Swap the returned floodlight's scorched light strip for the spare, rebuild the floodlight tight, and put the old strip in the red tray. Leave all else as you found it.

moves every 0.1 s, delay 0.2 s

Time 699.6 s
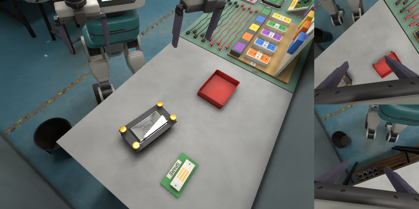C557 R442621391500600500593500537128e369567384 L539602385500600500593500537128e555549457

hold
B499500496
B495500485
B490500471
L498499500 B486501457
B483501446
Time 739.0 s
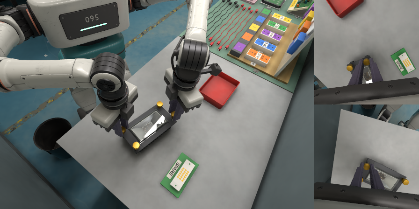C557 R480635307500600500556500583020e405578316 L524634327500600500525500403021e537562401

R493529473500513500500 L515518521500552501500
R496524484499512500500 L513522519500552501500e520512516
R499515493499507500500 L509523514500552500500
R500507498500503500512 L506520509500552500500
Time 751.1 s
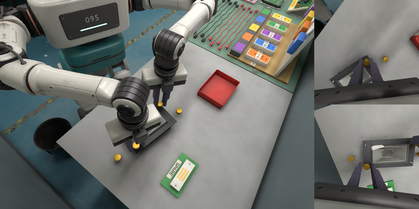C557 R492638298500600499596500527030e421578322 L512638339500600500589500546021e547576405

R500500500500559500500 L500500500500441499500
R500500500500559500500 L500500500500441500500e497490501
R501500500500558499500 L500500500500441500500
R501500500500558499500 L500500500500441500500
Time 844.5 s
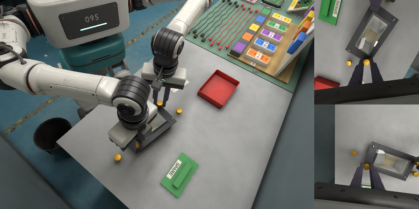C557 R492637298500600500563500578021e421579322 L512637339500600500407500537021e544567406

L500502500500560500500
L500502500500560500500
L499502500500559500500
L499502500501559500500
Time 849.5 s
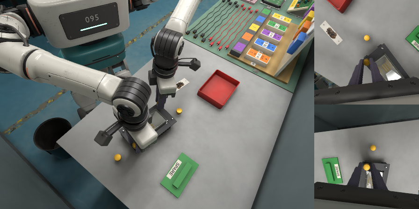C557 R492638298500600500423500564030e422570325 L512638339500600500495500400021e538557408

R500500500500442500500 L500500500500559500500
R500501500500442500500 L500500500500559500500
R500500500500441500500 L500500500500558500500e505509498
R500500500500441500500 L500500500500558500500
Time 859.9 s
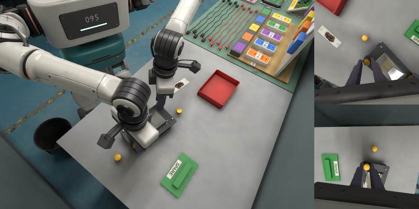C557 R492638298500600500449500586021e422569326 L512638339500600500528500404030e537555408

R500500500500518500500 L500500500500483500500
L500500500500494500500
hold
hold
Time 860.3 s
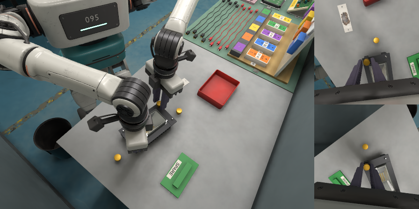C557 R492638298500600500483500598030e422568327 L512638339500600500560500420022e535553408

hold
hold
R500500500500475501500 L500501500500525500500e503504500
R500500500500451501500 L500501500500550500500
R500500500500442500500 L500501500500558500500
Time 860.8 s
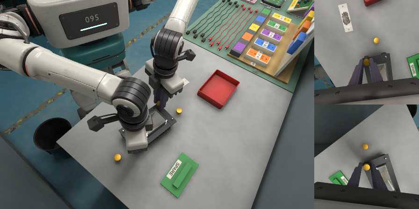C557 R492638298500600500468500595030e423568327 L512638339500600500548500412021e536554408

R500500500500441500500 L500501500500559500500
R500500500500441500500 L500501500500559500500
R500500500501441500500 L500501500500559500500
R500500500501442500500 L500501500500559500500e506510498
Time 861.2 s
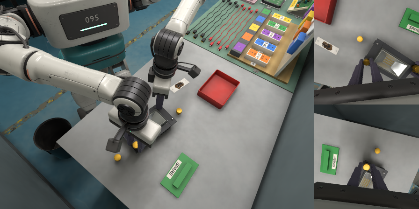C557 R492638298500600500403500524030e422571325 L512638339500600500452500412021e540560408

R500500500500442500500 L500501500500559500500
R500500499500441500500 L500501500500558500500
R500500499500441500500 L500501500500558500500
R501500500500441500500e499501500 L500501500500559500500
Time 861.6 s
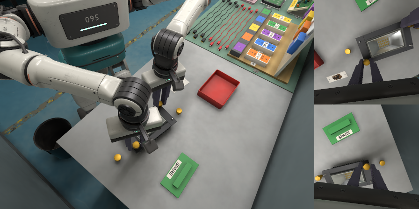C557 R492638298499600500414499449030e422573324 L512638339500600500404500472021e543564407

R500501500500441500500 L500501500500559500500
R500500500501441500500 L500501500500559500500e502507498
R500500500501441500500 L500501500500559500500
R500500501500441500500 L500501500500559500500
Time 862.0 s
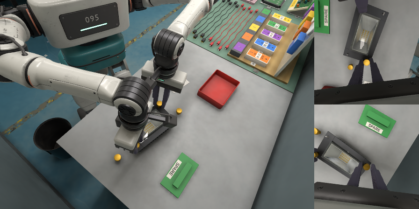C557 R492638298500600500487500401030e421575323 L512638339500600500418500557021e545569406

R500500500500442500500 L500501500500559500500
R500500500500442500500 L500501500500559500500
R500500500500441500500 L500501500500559500500e501506498
R500500500500441500500 L500501500500558500500
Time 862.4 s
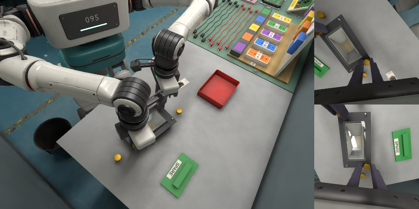C557 R492638298500600500569500427030e421577323 L512638339500600500494500600021e546573406

R500500500500441500500 L500501500500559500500
R500500500500441501500 L500501500500559500500
R500500500500442501500 L500501500499559500500
R500501500501442500500 L500501500499559500500e502505500
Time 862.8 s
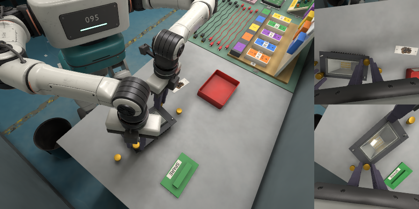C557 R492638298500600499600500509030e421578322 L512638339500600500574500567021e547576405

R500500500500445500470 L500501500500555500510
R500500499500462500500 L500501500500537500509
R501500500500486500500
R500500500500519500500 L500501500500481500500
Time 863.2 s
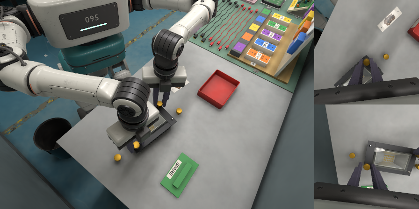C557 R492638298500600500566500575030e421580322 L512638339500600500600500498021e547579405

R500500500500546500500e500493502 L500500500500454500500
R500500500500557500500 L500499500500443500500
R500500500500558500500 L500499500500441500500e498490502
R500500500500559500500 L500499500500441500500
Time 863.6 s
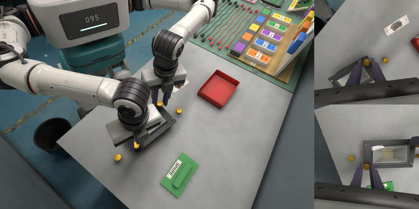C557 R492638298500600500595500530021e421578322 L512638339500600500587500550030e547577405

R500500500500559500500 L500500500500442500500
R500500500500559500500 L500500500500442501500
R500500500500559500500 L500500500500441501500e498491502
R500500500500559500500 L500500500500441500500
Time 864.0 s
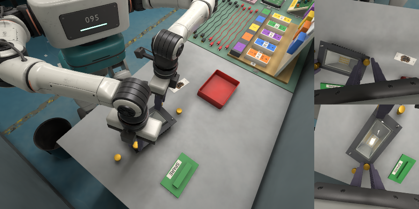C557 R492638298500600500583500444021e421577323 L512638339500600500516500599030e546574405

R500500500500559500500 L499500500500441500500
R500500500500559500500 L500500500500441500500
R500500500500558501500 L500500500500441500500
R500500500500558501500 L500500500500441500500e496489502
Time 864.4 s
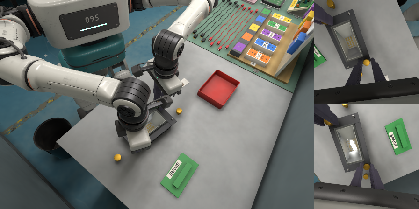C557 R492638298500600500508500400021e421575323 L512638339500600500432500574030e545570406

R500500500499559500500 L500500500500442500500
R500500500499559500500 L500500500500442500500
R500500500500559500500 L500500500500441500500
R500500500500559500500e501492503 L500500500500441500500e494487502
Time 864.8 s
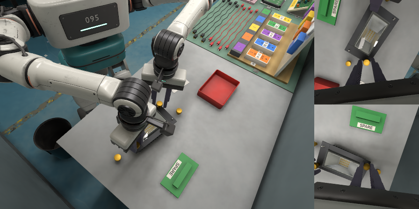C557 R492638298500600500428500431021e421574324 L512638339500600500400500494030e544566407

R500500500499559500500 L500500500500441500500
R500500500499559500500 L500500500500441500500
R500500500500559500500 L500500500500442500500
R500500500500559500500 L500500500500442500500
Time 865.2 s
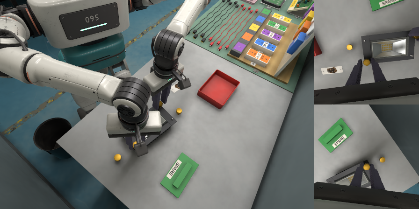C557 R492638298500600500401500514021e422571325 L512638339500600500443500418030e541561407

R500500500500558500500 L500500500500441500500e490486501
R500500500500558500500 L500500500500441500500
R500500500500555500510 L500499500500445500470
R500500500500538500509 L500500500501463500500
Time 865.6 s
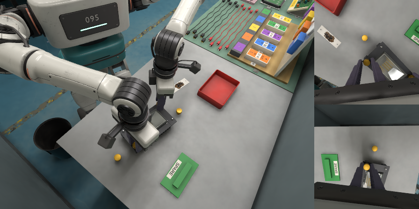C557 R492638298500600500448500586021e422569326 L512638339500600500528500404030e537555408

R500500500500518500500 L500500499500482500500
R500500500500506500500 L500500500500494500500
hold
hold
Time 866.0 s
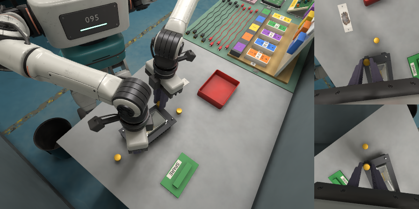C557 R492638298500600500483500599030e422568327 L511638339500600500561500420021e535553408

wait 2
L500500500500523500500
R499500500500496500500 L500500500500546500500
R500500500500475501500 L500500500500554500500
R500500500500453500500 L500500500500551500500
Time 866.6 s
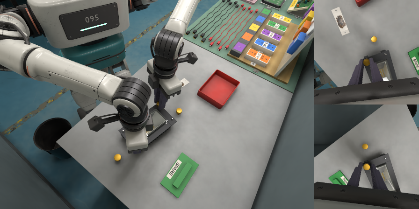C557 R492638298500600500480500598030e422568327 L511638339500600500530500405021e537556408

R500500500500443500500 L500500500500532500500
R500500499500442500500 L500500500500511500500
R500500500500441500500
R500500500500441500500
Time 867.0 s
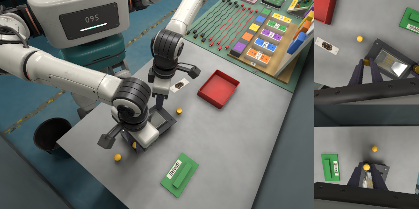C557 R492638298500600500411500545030e422571325 L511638339500600500481500402021e540559407

R500500500500441500500e500502499
R500500500500441500500
R500500500500442500500
R500500500501442500500
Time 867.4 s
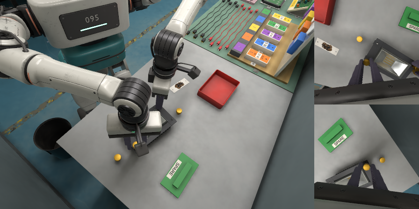C557 R492638298500600500405500469030e422572324 L511638339500600500481500402021e540559407

R500500500501441500500
R500500500500441500500
R500500500500441500500
R500500500500441500500
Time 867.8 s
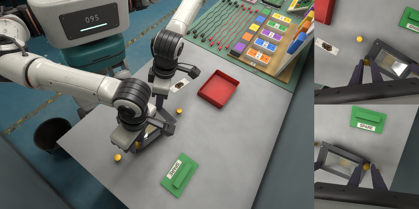C557 R492638298500600500465500406030e421575323 L511638339500600500481500402021e540559407

R500500500500441500500
R500500500500441500500
R500500500500441500500
R500500500501442500500e501501500
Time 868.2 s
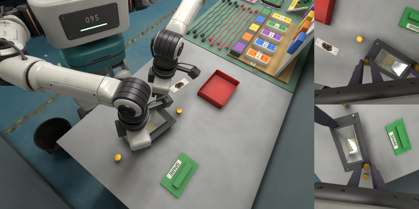C557 R492638298500600500551500414030e421577323 L511638339500600500481500402021e540559408

R500500500500442500500
R500500500500441500500
R500500500500441500500
R501500500500441500500
